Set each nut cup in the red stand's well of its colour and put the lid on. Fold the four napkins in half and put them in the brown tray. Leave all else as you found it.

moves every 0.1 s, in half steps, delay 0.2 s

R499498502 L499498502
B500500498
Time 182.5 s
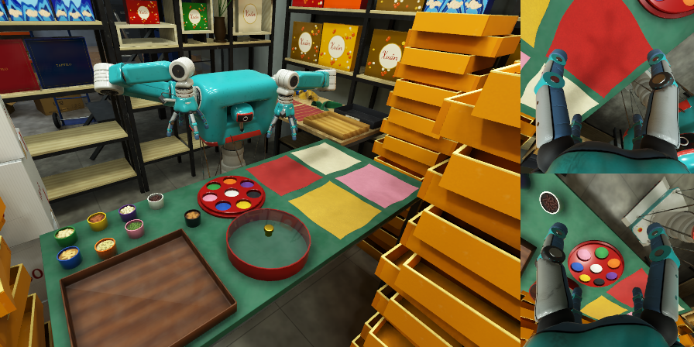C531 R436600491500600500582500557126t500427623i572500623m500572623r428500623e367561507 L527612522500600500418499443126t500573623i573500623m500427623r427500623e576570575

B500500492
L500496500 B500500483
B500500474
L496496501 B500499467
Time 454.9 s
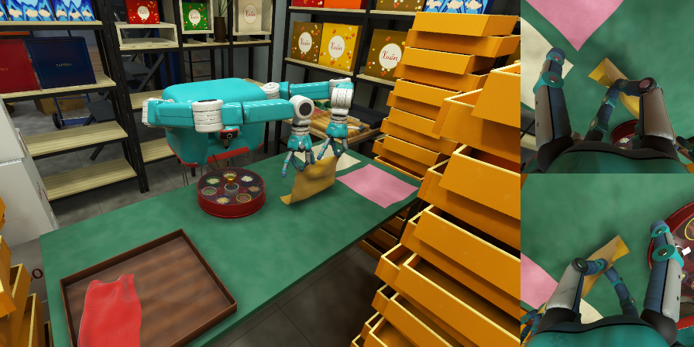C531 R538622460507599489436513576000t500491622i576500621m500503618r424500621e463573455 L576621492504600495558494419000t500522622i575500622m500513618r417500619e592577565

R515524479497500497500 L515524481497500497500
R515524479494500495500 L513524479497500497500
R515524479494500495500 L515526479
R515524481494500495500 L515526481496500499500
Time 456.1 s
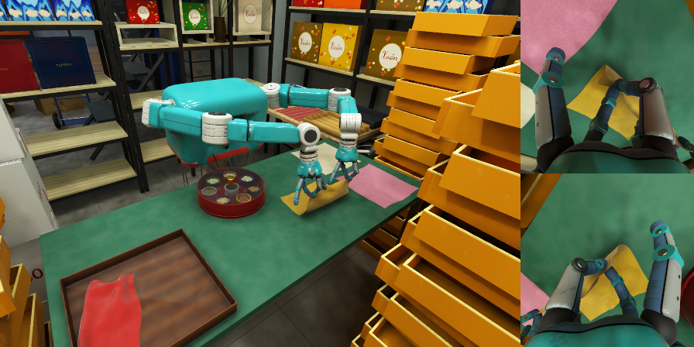C531 R548640445515597479438526574000t500491622i576500621m500503618r424500621e468584458 L586640478508599490557487419000t500522622i575500622m500513618r417500619e590587556

R513526481495500497500 L514526483497500497500
R510520484495500497500 L510522484
R509516489497500497500 L507518489498500499500
R506510492497500497500 L504510493
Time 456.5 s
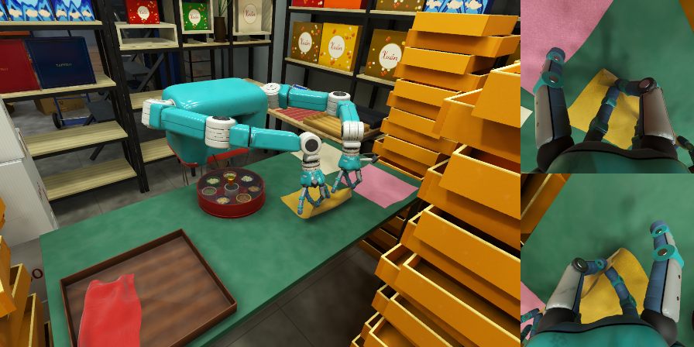C531 R551647441517595475438530573000t500491622i576500621m500503618r424500621e470589461 L590646473509599488557485419000t500522622i575500622m500513618r417500619e589591553

R503506495 L503506495
hold
hold
hold
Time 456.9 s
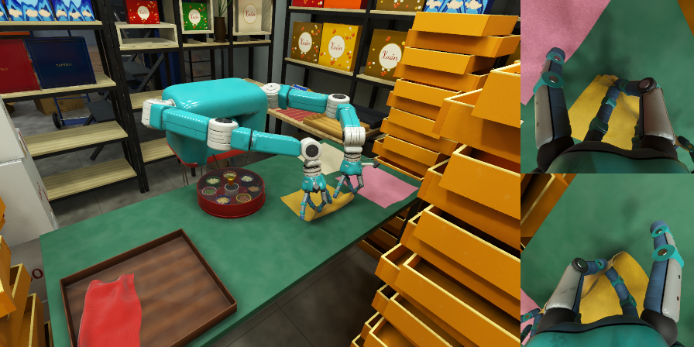C531 R553650439519595473439533572000t500491622i576500621m500503618r424500621e471591463 L591649471509599487557484420000t500522622i575500622m500513618r417500619e588592551

hold
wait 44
R497498505502500501500 L497498505
R494496508 L493498511
R489496514503500503500 L489496518502500501500
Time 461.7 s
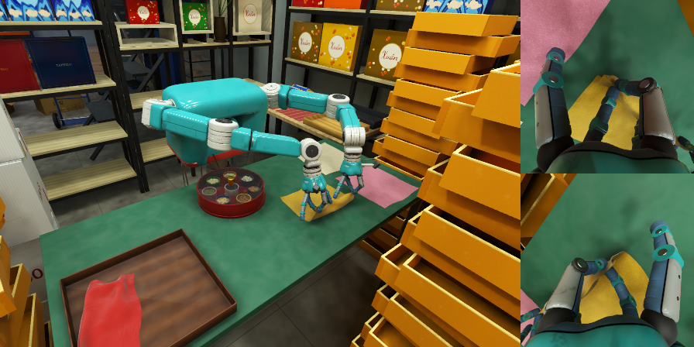C531 R553650439519595473439532572000t500491622i576500621m500503618r424500621e471591463 L591649471509599487557484420000t500522622i575500622m500513618r417500619e588593551

R484496517506500505500 L485494521503498503500
R484496522507500504500 L482496524503498503500
R484496522507500504500 L480496525502498501500
R484496522506500505500 L480496525502498501500
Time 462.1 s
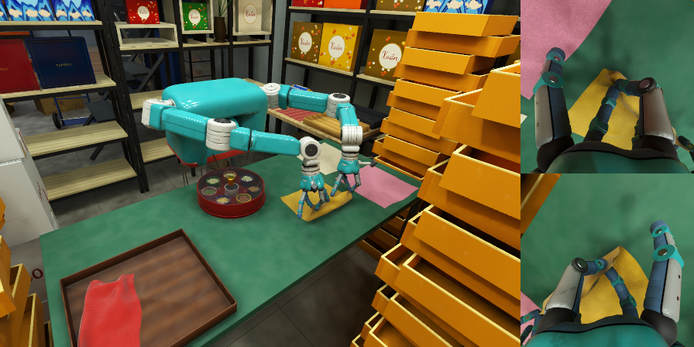C531 R550650442516596477438528573000t500491622i576500621m500503618r424500621e470591461 L589649475508599488558486420000t500522622i575500622m500513618r417500619e589592553

R484496522506500507500 L481496527503498503500
R484498524508500506500 L483496526503498503500
R484498522507500504500 L482498524503498503500
R483500520507500504500 L480498525505498503500
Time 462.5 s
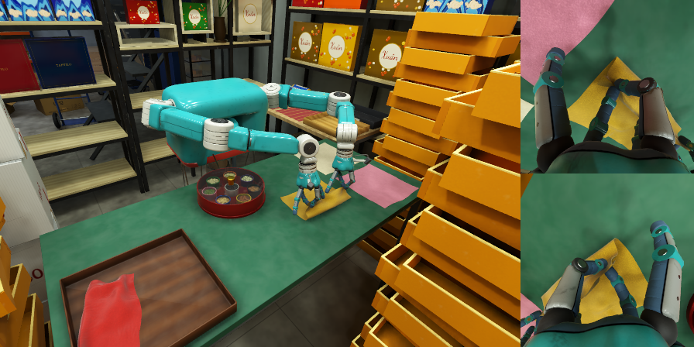C531 R547649446513597482437522574000t500491622i576500621m500503618r424500621e469590459 L585649480507599490560488420000t500522622i575500622m500513618r417500619e591592557

R487500521508500506500 L480500525506498505500
R487502521509500508500 L480502525506498505500e503492511
R487502521508500506500 L482502524506498505500
R485502521508500506500 L480500525506498505500
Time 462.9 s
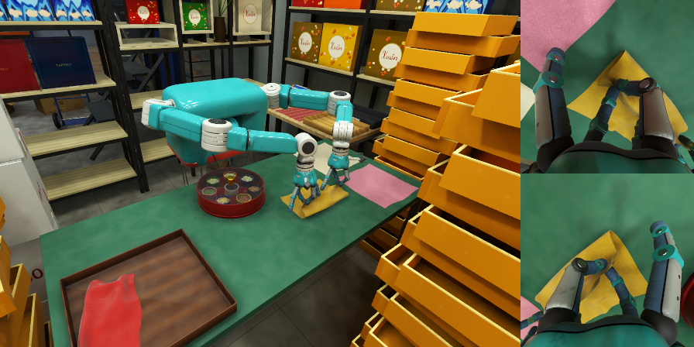C531 R544650451509599487436515576000t500491622i576500621m500503618r424500621e467590457 L580650485504600494561493421000t500522622i575500622m500513618r417500619e592591560

R485504519508500506500 L480502525506496505500
R487504519508500506500 L482504524505498503500
R487506519508500506500 L482506522505498503500
R485508521507500504500 L482508524
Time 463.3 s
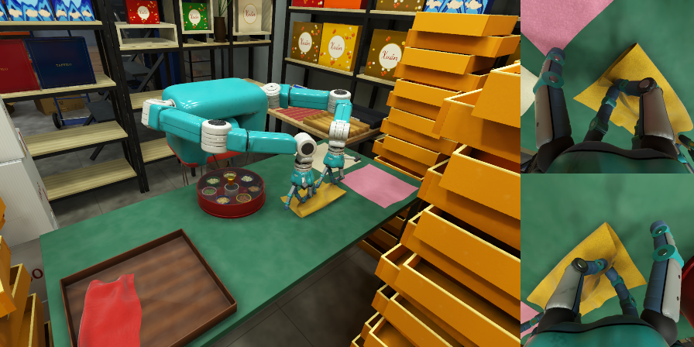C531 R541651455505600493436508576000t500491622i576500621m500503618r424500621e467590457 L577651490501600498563498422000t500522622i575500622m500513618r417500619e593590562

R487508521506500505500 L482508524
R488506516503500503500 L485508519
R489506514503500503500 L488508516
R492504509502500501500 L491506511
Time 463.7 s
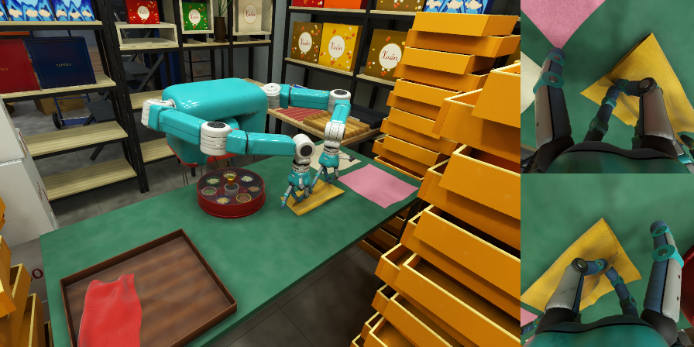C531 R539654459501600498436502577000t500491622i576500621m500503618r424500621e466592456 L573653495500600500563500423000t500522622i575500622m500513618r417500619e593591565

R495500506 L494502508
R497498503
R499498502
hold
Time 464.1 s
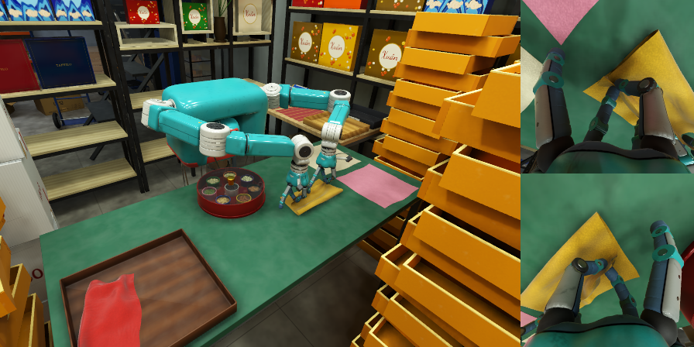C531 R538655461500600500436501577000t500491622i576500621m500503618r424500621e466592455 L571655497500600500563500423000t500522622i575500622m500513618r417500619e594592566

hold
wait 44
R498500501 L497500503
R496502501 L493502506
R496502501 L494504508
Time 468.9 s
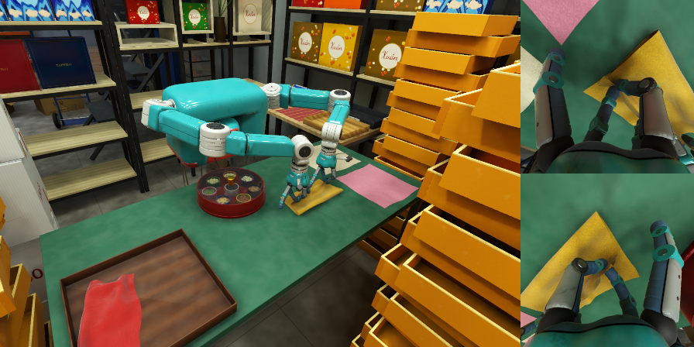C531 R538655461500600500436500577000t500491622i576500621m500503618r424500621e466593455 L571654497500600500563500423000t500522622i575500622m500513618r417500619e594592566

R496500501 L496502507
hold
R498498501
hold
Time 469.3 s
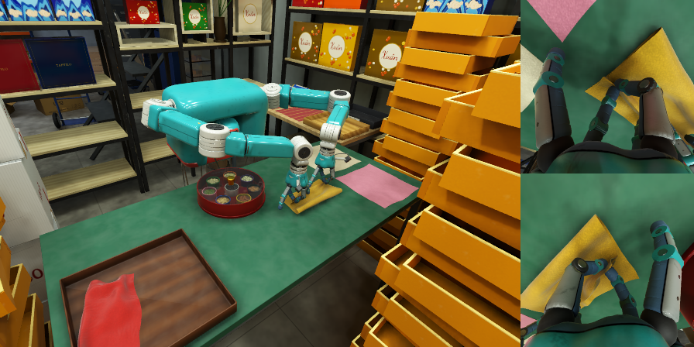C531 R537656461500600500436500577000t500491622i576500621m500503618r424500621e465593455 L571656498500600500563500423000t500522622i575500622m500513618r417500619e594592567

hold
Rt500499500m500496498
Rt500497501m500507501
Rm500512505
Rm500515507
Rm500515506r501500500
Rm500514504
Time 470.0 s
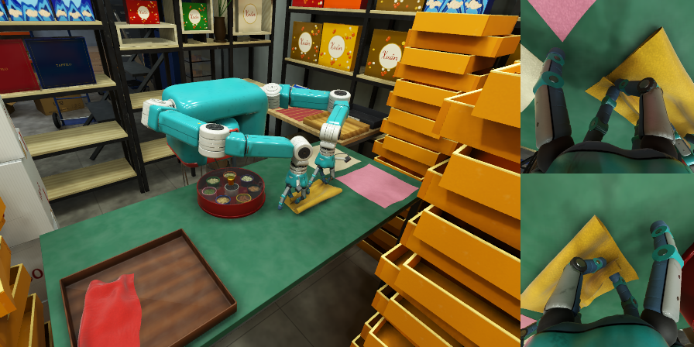C531 R537656461500600500436500577008t500489623i576500621m500511621r424500621e465593455 L571656498500600500563500423000t500522622i575500622m500513618r417500619e594592567

Rm500512502
Rm500512501
Rm500511500
Rm500511500
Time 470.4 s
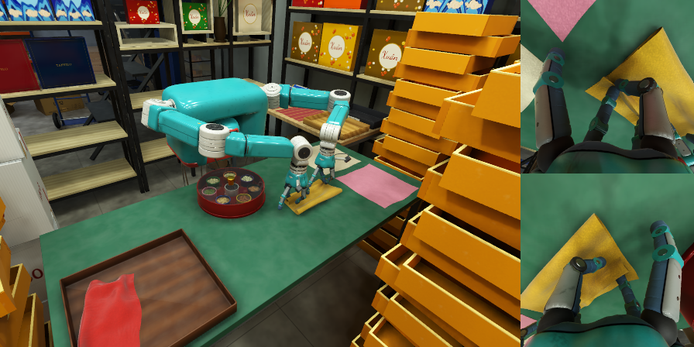C531 R537656461500600500436500577025t500488623i576500621m500527626r425500622e465593455 L571656498500600500563500423000t500522622i575500622m500513618r417500619e594592567

Rm500512500
Rm500512499
Rm500512499 Lt500490496m500516486
Rm500512498 Lt500502501m500494503
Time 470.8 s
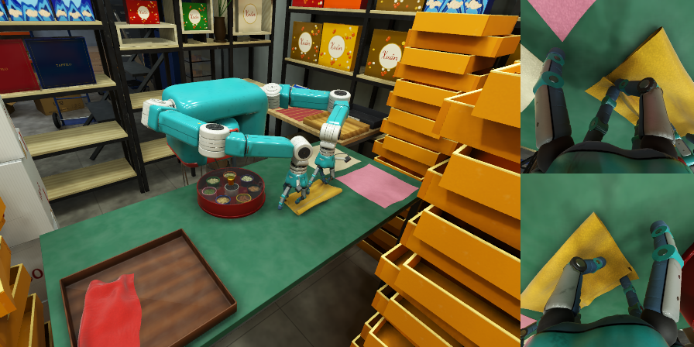C531 R537656461500600500436500577038t500488623i576500621m500540627r425500622e465593455 L571656498500600500563500423000t500522622i575500622m500513618r417500619e594592567

Rm500512498 Lt500502501
Rm500511497 Lm500494503
Rm500507498 Lm500494503
Lm500493502
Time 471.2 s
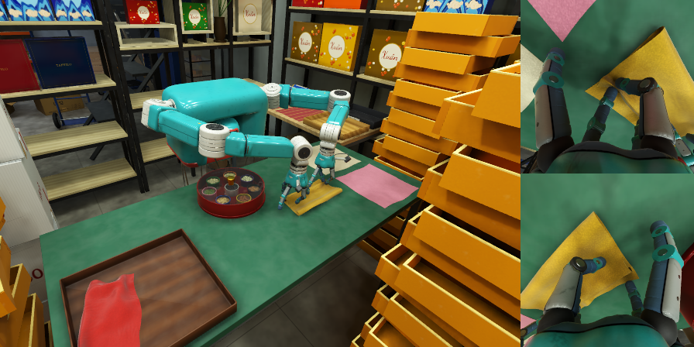C531 R537656461500600500436500577052t500488623i576500621m500554625r425500622e465593455 L571656498500600500563500423002t500524623i575500622m500509620r417500619e594592567

Lm500493502
Lm500493502
Lm500493502
Lm500493501
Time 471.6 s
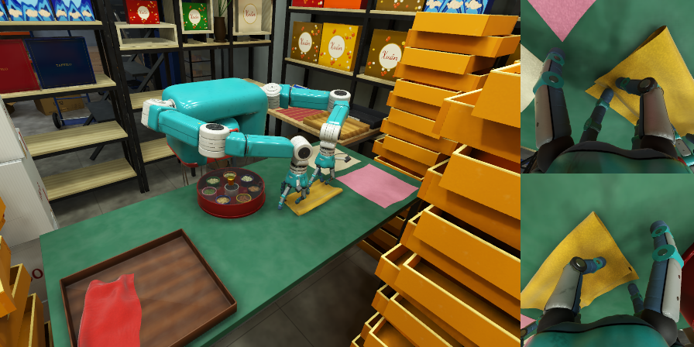C531 R537656461500600500436500577057t500488623i576500621m500559623r425500622e465593455 L571656498500600500563500423009t500525623i575500622m500502623r417500619e594592567

Lm500493501
Lm500493501
Lm500493501
Lm500493500
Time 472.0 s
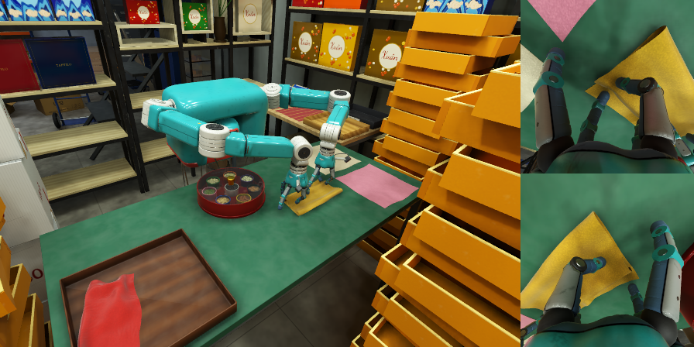C531 R537656461500600500436500577057t500488623i576500621m500559623r425500622e465593455 L571656498500600500563500423017t500525623i575500622m500495624r417500619e594592567

R499486502500498500500 L499492502m500493500
R499474502500496500500 L501484502m500493500
R501468502500490500500 L501472504500498500500m500493500
R504468501500482500500 L504466507500496500500m500493499
